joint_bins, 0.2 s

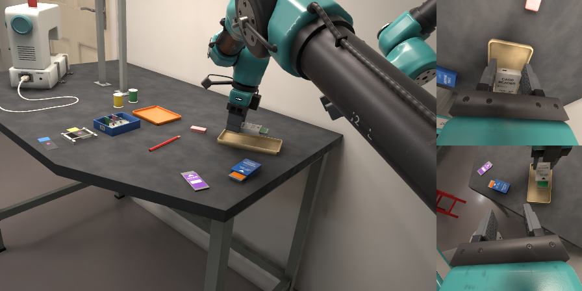R joints 9 21 125 86 27 38, 503 -195 169, 54 60 -59, 74 -67 1, 50. L joints -21 72 52 153 -62 69, 733 -129 54, 10 5 -99, 57 -82 1, 45. Camera 105 485 391, 68 -60 -42, -63 -77 10

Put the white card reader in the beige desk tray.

128 128 128 128 128 128 135 128 128 128 128 128 128 91
